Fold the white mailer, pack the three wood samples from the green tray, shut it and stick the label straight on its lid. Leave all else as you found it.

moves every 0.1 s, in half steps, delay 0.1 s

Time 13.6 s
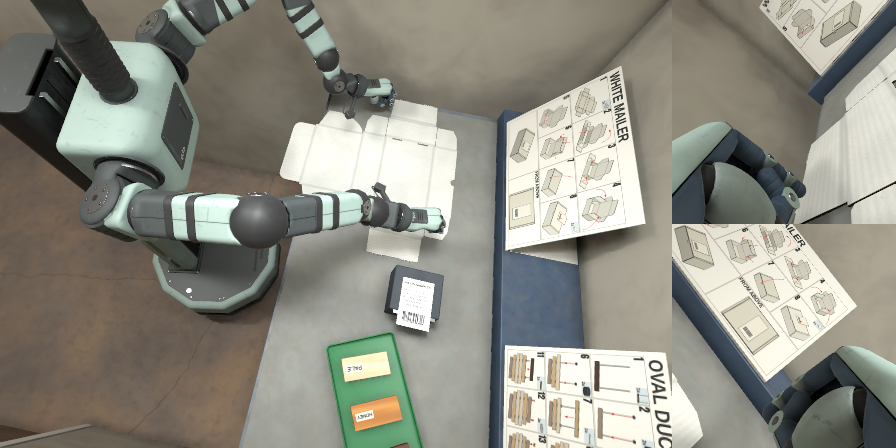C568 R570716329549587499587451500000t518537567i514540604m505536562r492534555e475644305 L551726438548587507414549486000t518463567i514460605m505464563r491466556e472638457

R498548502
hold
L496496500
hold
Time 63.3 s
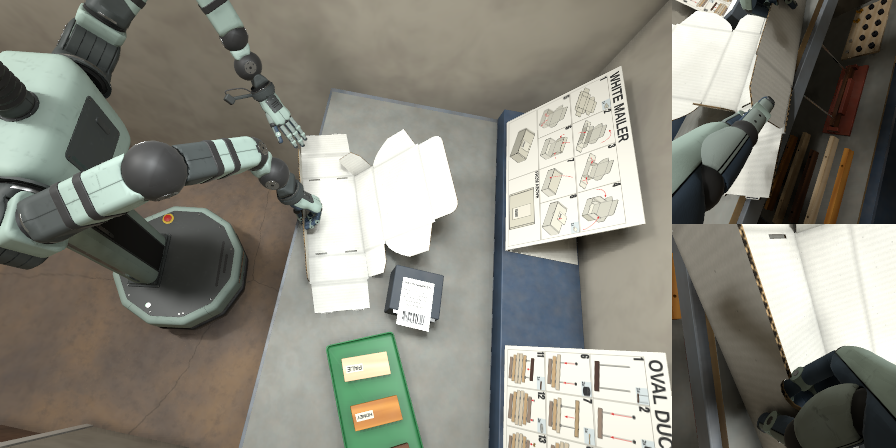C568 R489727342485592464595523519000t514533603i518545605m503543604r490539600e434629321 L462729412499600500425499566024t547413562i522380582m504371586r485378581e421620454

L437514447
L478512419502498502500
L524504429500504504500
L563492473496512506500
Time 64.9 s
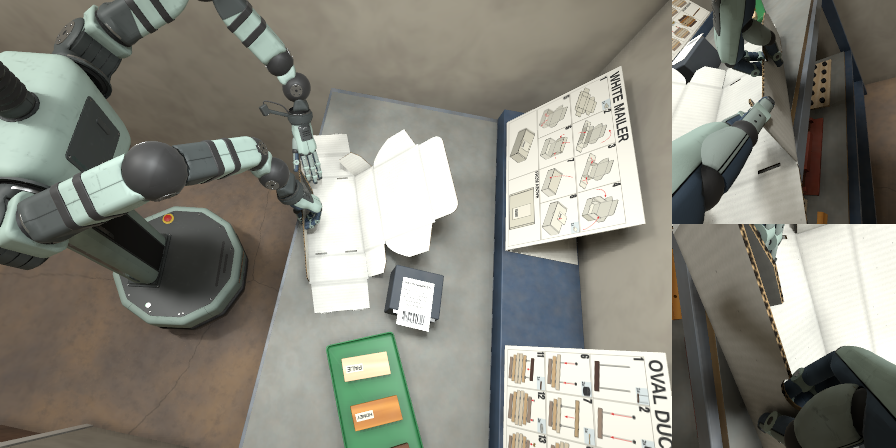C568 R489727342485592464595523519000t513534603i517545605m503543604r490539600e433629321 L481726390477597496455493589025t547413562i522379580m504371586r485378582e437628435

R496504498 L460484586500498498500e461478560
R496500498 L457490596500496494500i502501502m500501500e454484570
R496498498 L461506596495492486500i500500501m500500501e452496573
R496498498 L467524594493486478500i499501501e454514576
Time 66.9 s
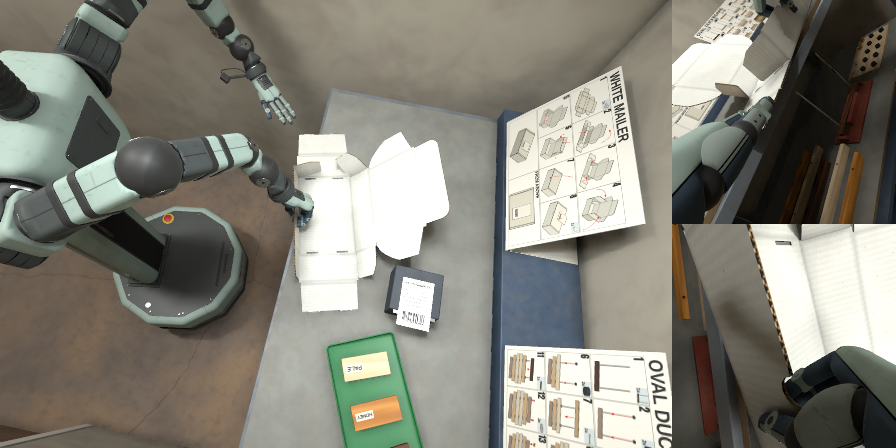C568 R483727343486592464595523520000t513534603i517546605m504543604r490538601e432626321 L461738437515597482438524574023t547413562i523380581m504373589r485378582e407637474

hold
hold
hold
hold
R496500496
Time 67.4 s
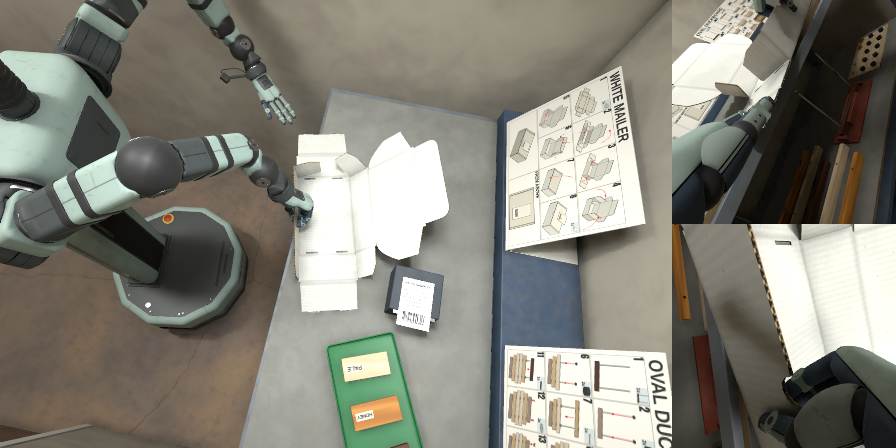C568 R483727343485592464595523520000t513534603i517546605m504543604r490539601e432626321 L461738437515597482438523575023t547413562i523380581m504373589r485378582e407637474

hold
hold
hold
L518532497500502500500
L538564496500506500500
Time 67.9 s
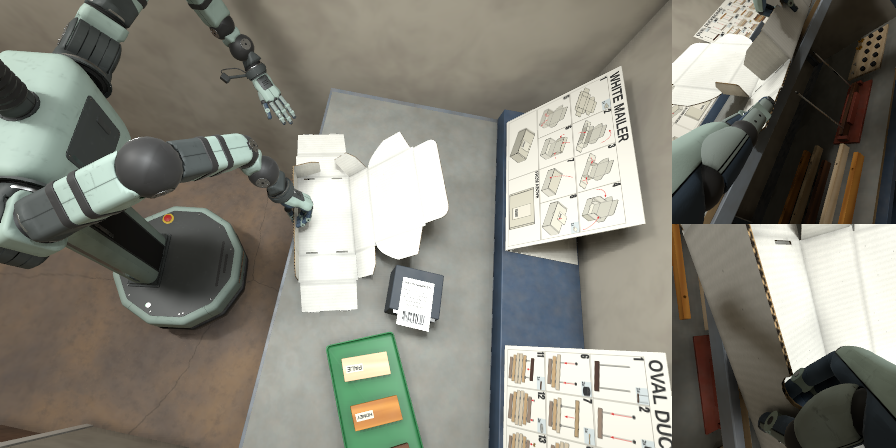C568 R483727343485592464595523520000t513534603i517546605m504543604r490539601e432626320 L462738437515597482438523575023t547413562i523380581m504373589r485378582e409639474

L547580488500506500500
L545568472500504498500
L531538442500502498500
L518500421500502500500
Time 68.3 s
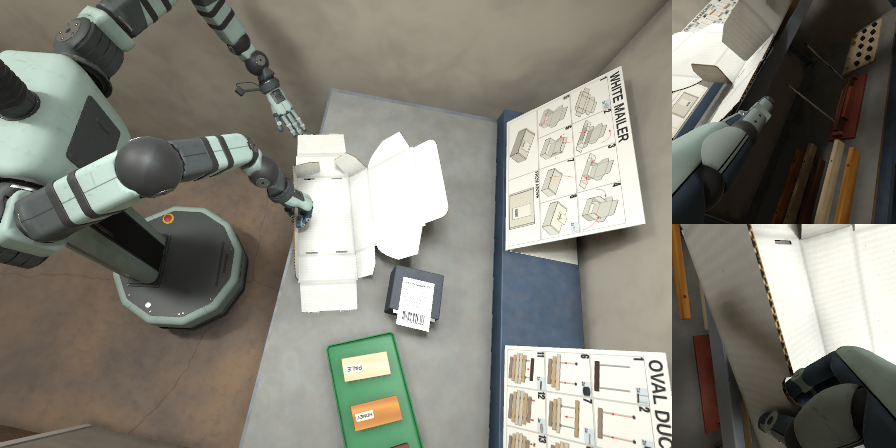C568 R483727343485592464595523520000t513534603i517545605m504543604r490539601e432626320 L471753433514597481440523577023t547413562i523380581m504373589r485378582e420653468

L509454433502506502500
L506420460504508502500
L503404478506508502500m500499498e482422499
L503402482506508504500m500498497
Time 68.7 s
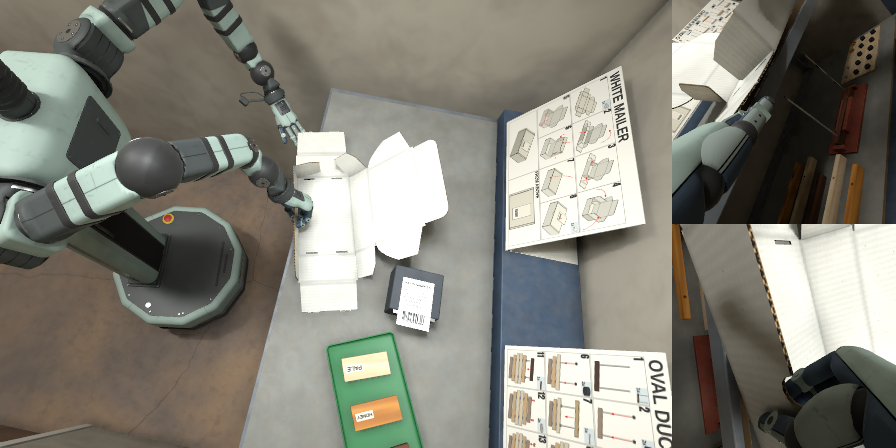C568 R483727343485592464595523520000t513534603i517545605m504543604r490539601e432626320 L473743422512598483444521580023t547413562i523380581m504374589r485378582e420641466

L505416478504508504500m500497496
L509432472504508504500
L510442467504508504500m500497496
R498502498 L510444465504508502500i499498497
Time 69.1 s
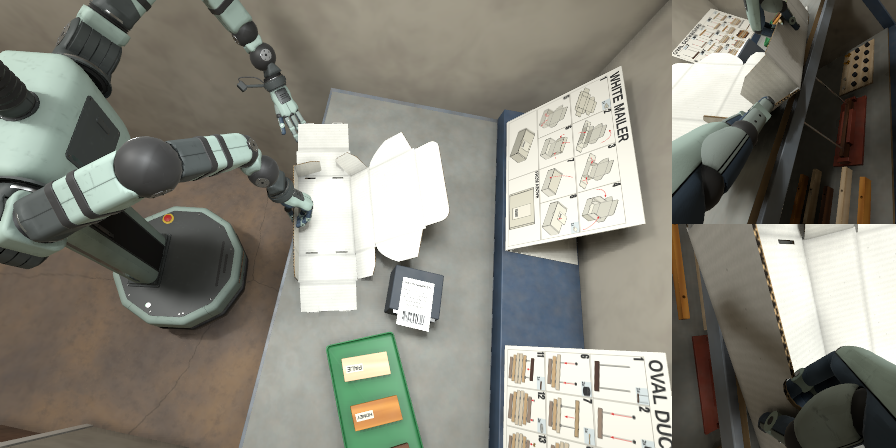C568 R483727343485592464595523520000t513534603i517546605m504543604r490538601e432626320 L475727417509599486448517584022t547413562i523381583m504374589r485378582e419629462

L510450455504508502500i499497497
L511458445504508504500
L511462439504508504500i500497497
L511464439504506502500
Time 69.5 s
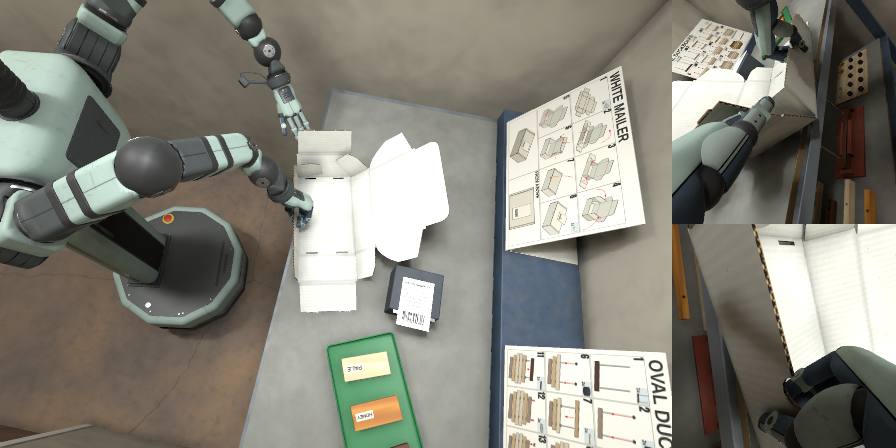C568 R483727343485592464595523520000t513534603i517546605m504543604r490538601e432626320 L477718408506599489452513587023t547413562i522380582m504374589r485378582e421622455

L507476440504506502500i501497497
L505490438504508502500
L503496438504508502500i501499499
L505498436504506502500i501501501
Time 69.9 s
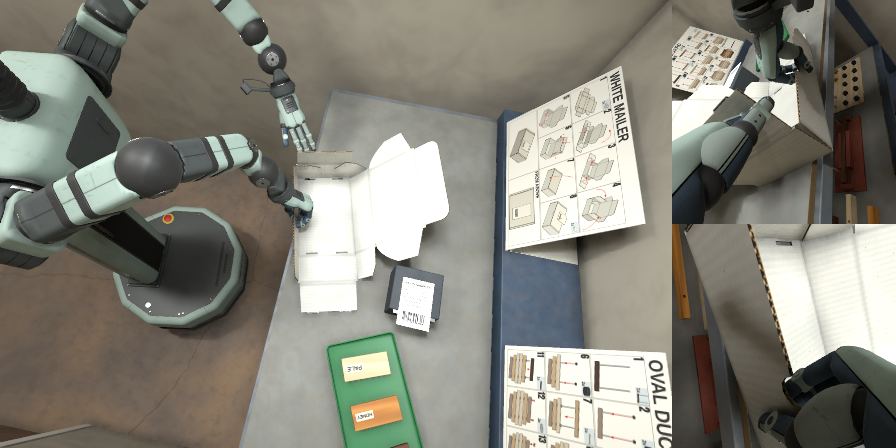C568 R483727342485592464595523520000t513534603i517546605m504543604r490538601e432626320 L479714396504600492456509590023t547413562i522378580m503374590r485378582e425619447

L503512432504506502500i500501500
Rt500527485i499480489m500496497r500499499 L503522440504506502500i500501501m503496495
L498506496m503496494
L495480558m504496494
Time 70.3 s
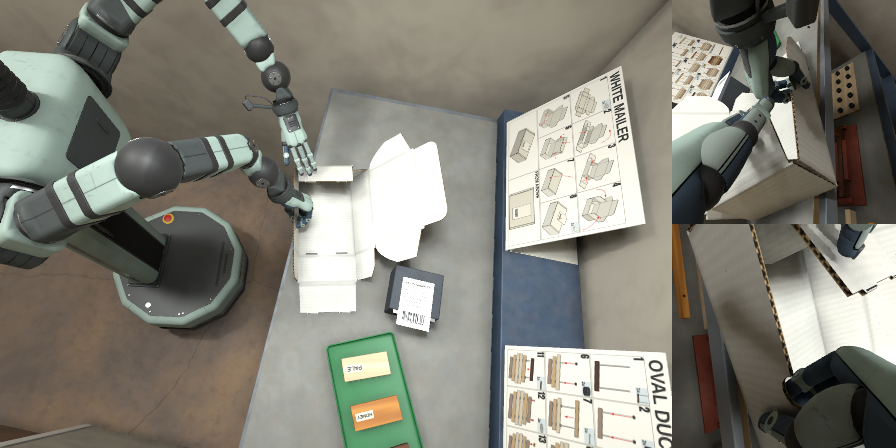C568 R483727342485592464595523520000t513534603i517545605m503543604r490538601e432626320 L480717384502600494460507591023t547413562i522379581m502374589r485378582e430619440

L493462590500496498500m503497495e453486558
L492458587496488498500m502498496
R496498498500504498500 L494468548492482500500m501498496
R498498496500510496500 L496480508492478500500m500498495
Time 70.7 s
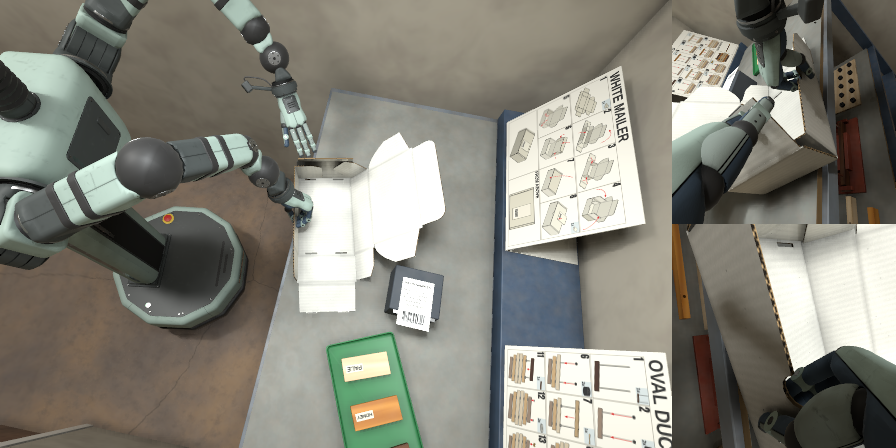C568 R483727343485592464595523519000t513534603i518545605m503543604r490538601e432626321 L479709401504600491455509589024t547413562i522379581m505372586r485378582e420617452

R498498494500514494500 L497488486492476498500
R498498496502514494500 L497488482490474499500m499500497
R498498498502512494500 L497488482490474499500m499500500
R498498498500512494500i498482491m501496499 L497490480490474499500m499499500
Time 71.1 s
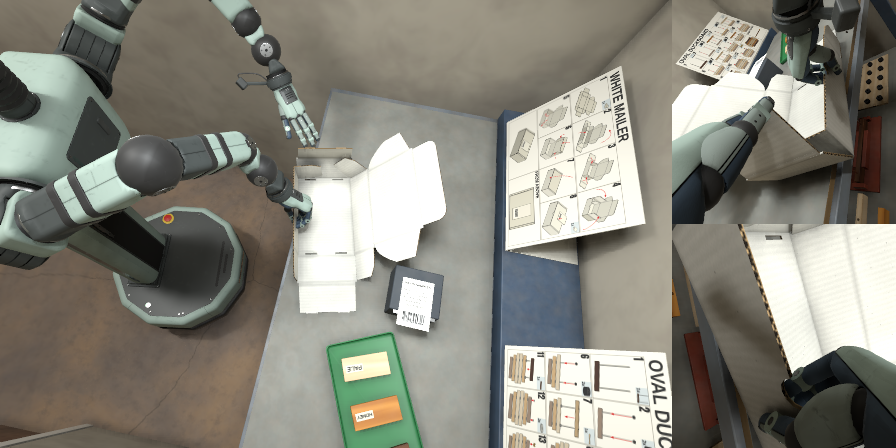C568 R483727342486593466598519510000t513534603i518545605m503543604r490540601e432627322 L479707399506599485440515578025t547413562i522379581m505370583r485378582e417616454

R498496496500514494500 L497492476490474499500m499500501
R498496496502514494500 L497492476488474499500m499501503
R498498496502514494500 L497492476488474497500
R496498498502514496500 L497492474490474497500
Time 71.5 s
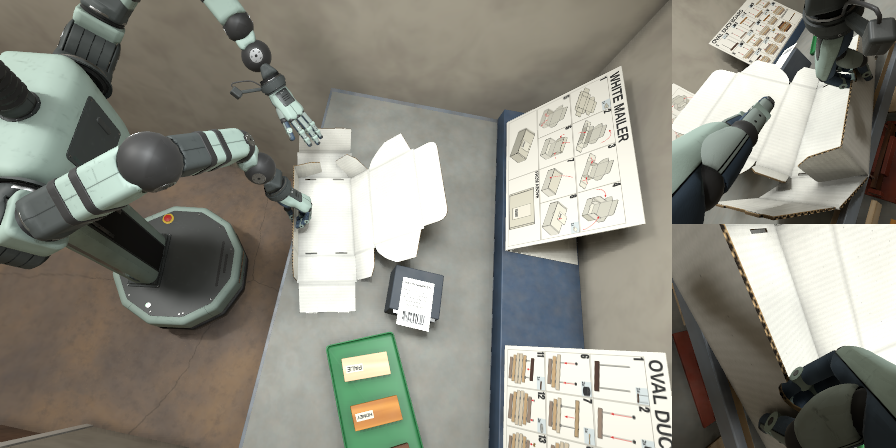C568 R483726342487594467599514501000t513534603i519544605m504544605r490541602e432627324 L479705394510597479426522564025t547413562i522379581m504370584r485378582e417616454

R496498498500514496500 L495492474490476499500m500501500
R496498496500514494500 L495492476490476499500m500499499
R496500494500516496500 L497492476490474499500
R494498492502516498500m500495497r501495498 L497492474490474499500
